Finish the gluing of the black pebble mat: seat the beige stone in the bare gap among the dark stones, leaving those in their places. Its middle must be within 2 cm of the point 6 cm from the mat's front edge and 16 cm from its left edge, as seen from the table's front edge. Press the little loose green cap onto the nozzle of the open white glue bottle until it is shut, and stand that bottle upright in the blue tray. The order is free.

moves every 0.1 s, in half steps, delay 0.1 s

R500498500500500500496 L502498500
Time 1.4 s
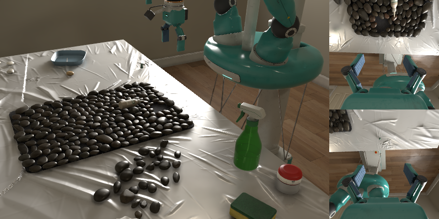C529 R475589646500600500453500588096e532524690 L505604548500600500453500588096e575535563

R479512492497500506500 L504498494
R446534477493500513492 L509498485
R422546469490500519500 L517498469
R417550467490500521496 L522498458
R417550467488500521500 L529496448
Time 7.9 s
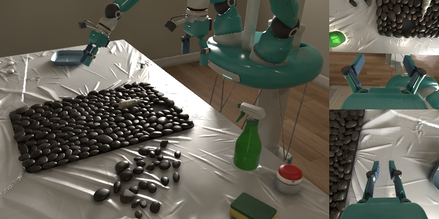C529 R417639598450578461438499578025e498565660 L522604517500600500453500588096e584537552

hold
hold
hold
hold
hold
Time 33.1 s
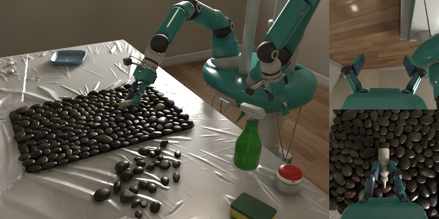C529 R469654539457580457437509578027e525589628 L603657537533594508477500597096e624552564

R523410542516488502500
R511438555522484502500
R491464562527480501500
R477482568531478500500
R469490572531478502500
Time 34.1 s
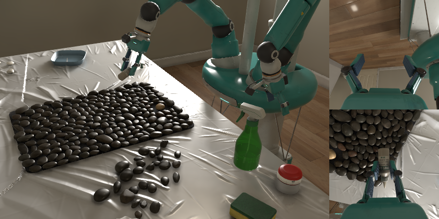C529 R463636570464592482416477548027e522577641 L603657537533594508477500597096e624551564

R465494573531478502500
R463494573531478502500
R460494570530478504500
R460494570530478504500
R458494569531478502500
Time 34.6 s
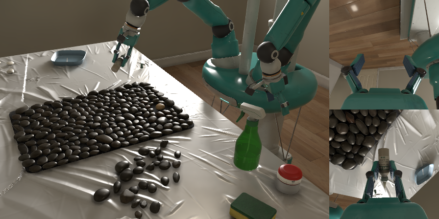C529 R452635590463593501409464521027e518577646 L603657537533594508477500597096e624551564

R456494567531478502500
R454496566530480504500
R453496564530478504500
R452496561531478502500
R452496561530478504500
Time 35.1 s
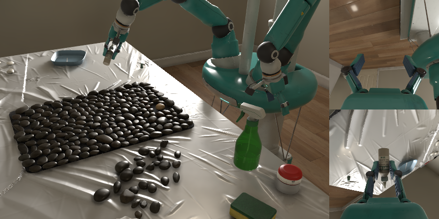C529 R440634608459589519409460490027e513579650 L604657537533594508477500597096e624551564

R450496561530478504500
R448496558530478504500
R447498556530478504500
R444496557530478504500
R444496557528478504500
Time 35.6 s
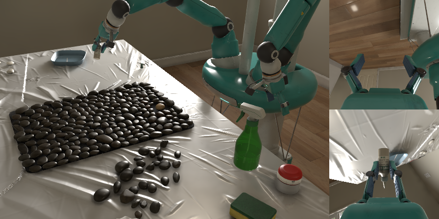C529 R424634626450579535416465457027e507585653 L603657537533594508477500597096e624551564

R443498555529478502500
R441498554530478504500
R441496554530478504500
R443496555530478504500
R444498553530478504500
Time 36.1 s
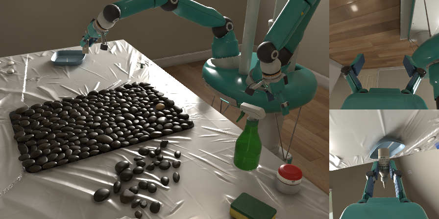C529 R409634640441568543427477435027e502590656 L603657537533594508477500597096e624551564

R447498549530476504500
R450504546528478504500
R461528537526480503500
R472548525522482502500
R486536513514488502500
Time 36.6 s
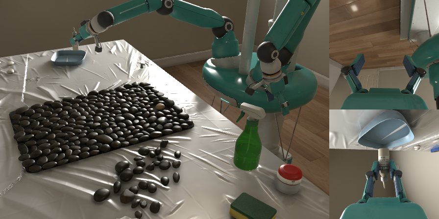C529 R395637653430554547443496418027e498596661 L604657537533594508477500597096e624551564

R496510505
hold
hold
R500512500
R500526500
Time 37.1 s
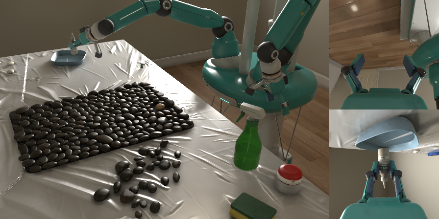C529 R393642654427551546447501415027e496597663 L603657537533594508477500597096e624551564

R502532501
R502526501
R502520501
R500514500499500502523
R500508500
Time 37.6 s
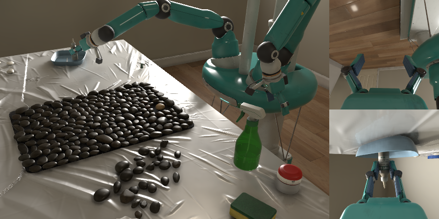C529 R393649654427551546447501415027e495600663 L603657537533594508477500597096e624551564

R502500501500500500500
hold
hold
hold
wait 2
R533478478
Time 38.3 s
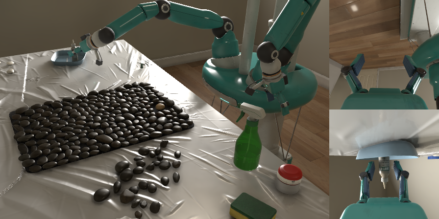C529 R393651654427550546447500415050e495601663 L603657537533594508477500597096e624551564

R570460459
R592460460499498498500
R597478471497494495496
R601490481498492493500
R604492484498490493494
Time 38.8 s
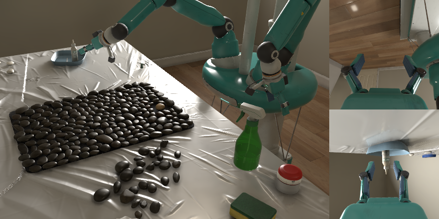C529 R413644646426552543450500413047e506580665 L603657537534594508477500597096e624552564

R606494484496490493500
R604496484496492493500
R604496484498492493500
R604494484498490493496
R604494484496490493500
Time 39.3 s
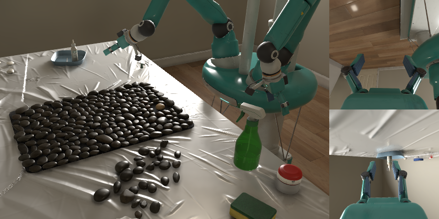C529 R442643641425557534459500409042e518564669 L603657537534594508477500597096e624552564

R604496484496492491500
R606496484498492491500
R602498485498490493496
R585510487498492493500
R563524489498494493500
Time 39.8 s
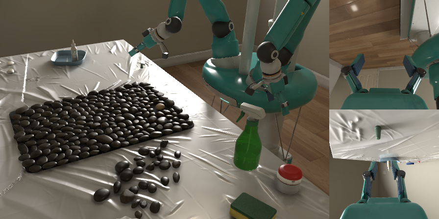C529 R470643637426562525468500405036e530556671 L604657537533594508477500597096e624552564

R541524493
R523512498
R510504501
hold
R500498500
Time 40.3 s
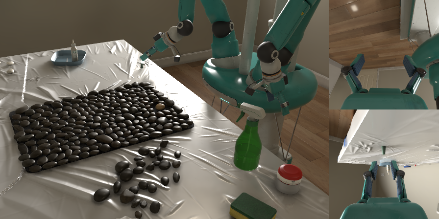C529 R477647636427564523470500405036e531556669 L604657537533594508477500597096e624551564

hold
hold
R494522500498498499494
R487544503
R484546504500498500500
R489534503
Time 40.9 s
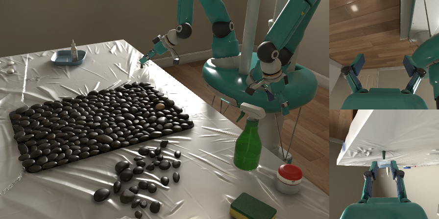C529 R476652636427565522471500404031e528558667 L604657537533594508477500597096e624551564

R498516501
hold
hold
R500498500500500500470
R500498500
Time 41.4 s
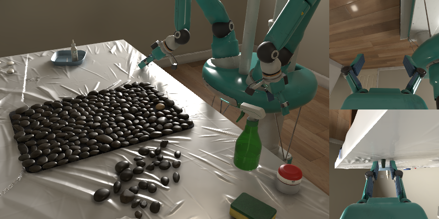C529 R475657636427565522471500404030e525561665 L604657537533594508477500597096e624551564

hold
hold
hold
hold
hold
